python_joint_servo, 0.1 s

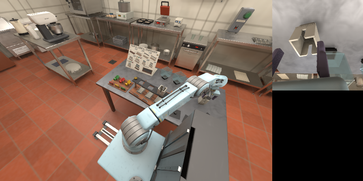R joints 117 70 -7 43 -16 78 -68, -285 -618 120, -1 0 -100, 97 24 -1, 72. Torso joints 534. Base. Camera -20 118 778, 34 -55 -76, -85 -52 0
arm.servo_j([2.040, 1.228, -0.116, 0.757, -0.275, 1.366, -1.182])
arm.gripper.move(0.072)
torso.move(0.534)
base.move(0.000, 0.000, 0.000)

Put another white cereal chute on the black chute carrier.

arm.servo_j([2.040, 1.297, -0.115, 0.637, -0.287, 1.433, -1.198])
